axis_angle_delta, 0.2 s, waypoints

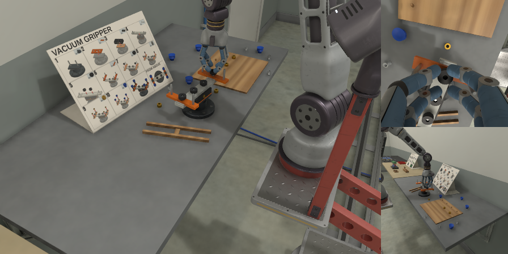R 697 -166 138, 0 0 -100, -98 -22 0, 8, tips 19 -12 147, 18 11 146, -18 12 147, -18 -12 146. Base. Camera 270 809 750, 36 -67 -65, -88 -47 0

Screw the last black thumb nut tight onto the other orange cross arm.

position: 0.0 0.0 0.0; rotation: 0.00 0.00 1.00 28.3; gripper: 1.1; thumb: 0.0 -0.1 0.0; index: 0.0 0.1 0.0; middle: 0.0 0.1 0.0; ring: 0.0 -0.2 0.0
base: 0.0 0.0 0.0
